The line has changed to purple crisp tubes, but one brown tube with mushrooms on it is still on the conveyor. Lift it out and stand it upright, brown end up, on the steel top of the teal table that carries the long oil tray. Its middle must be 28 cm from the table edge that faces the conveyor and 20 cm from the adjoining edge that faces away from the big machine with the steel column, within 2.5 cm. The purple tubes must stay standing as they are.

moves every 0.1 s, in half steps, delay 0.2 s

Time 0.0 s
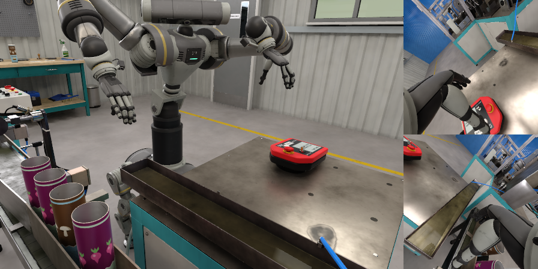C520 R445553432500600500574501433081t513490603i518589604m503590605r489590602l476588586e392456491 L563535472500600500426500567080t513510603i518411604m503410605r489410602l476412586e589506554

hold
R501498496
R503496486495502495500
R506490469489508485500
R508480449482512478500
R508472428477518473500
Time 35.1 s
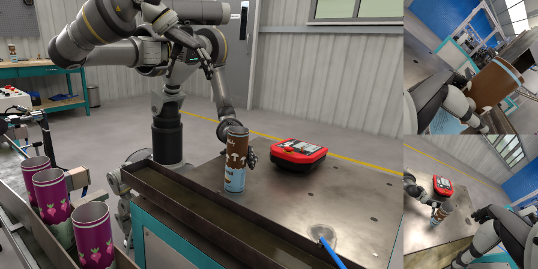C520 R493521418500600500600500505081t513489603i518589604m503589605r489590602l476588586e407511444 L531587440450500414414501550080t513511603i518412605m503411606r489410602l476412586e535591567

L518500530
L524498542
L530492553500500502500
L531486557
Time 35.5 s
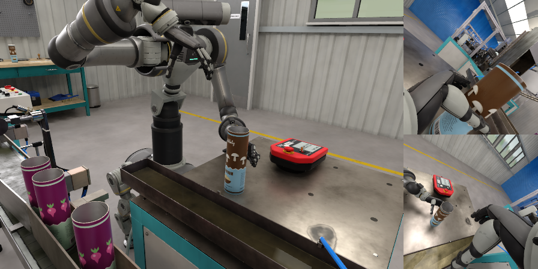C520 R493521418500600500600500505081t513489603i518589604m503589605r489590602l476588586e407511444 L535587446450500414414501550080t513511603i518412605m503411606r489410602l476412586e539592574

L529480551
L523476539
L517478528
L511484518
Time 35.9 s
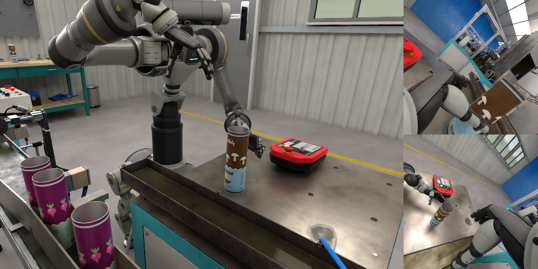C520 R493521418500600500600500505081t513489603i518589604m503589605r489590602l476588586e407511444 L541583457450500414414500550080t513511603i518412605m503411606r489410602l476412586e548590584

hold
hold
L500500500
hold
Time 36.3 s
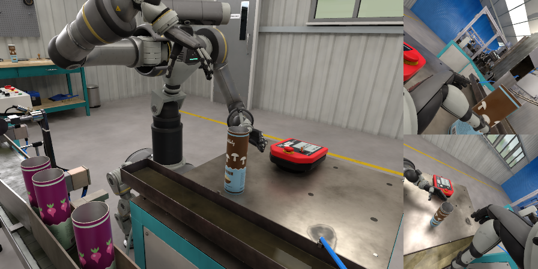C520 R493521418500600500600500505081t513489603i518589604m503589605r489590602l476588586e407511444 L543581460450500414414500550080t513511603i518412605m503411606r489410602l476412586e550589587

hold
hold
hold
hold
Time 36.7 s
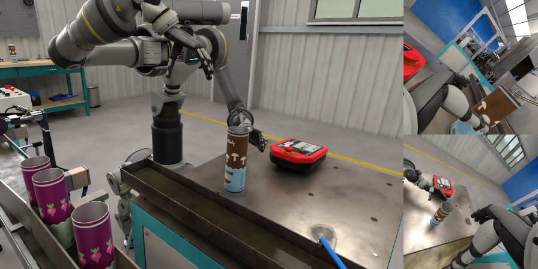C520 R493521418500600500600500505081t513489603i518589604m503589605r489590602l476588586e407511444 L543581460450500414414500550080t513511603i518412605m503411606r489410602l476412586e550589587

hold
hold
hold
hold
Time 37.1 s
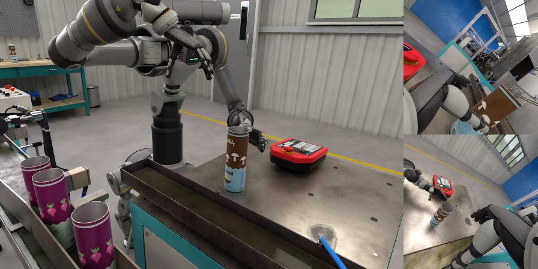C520 R493521418500600500600500505081t513489603i518589604m503589605r489590602l476588586e407511444 L543581460450500414414500550080t513511603i518412605m503411606r489410602l476412586e550589587

done
